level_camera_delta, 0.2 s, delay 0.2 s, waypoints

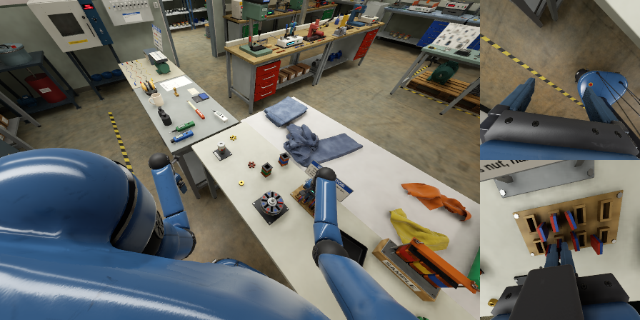R 369 804 376, 0 100 0, 58 0 -81, 8. L -328 731 408, -2 100 6, 88 5 -47, 94. Base. Camera 862, 0 78 62, 100 0 0

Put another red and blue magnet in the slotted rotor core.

R482436500499500500492 L500500500 B500500501
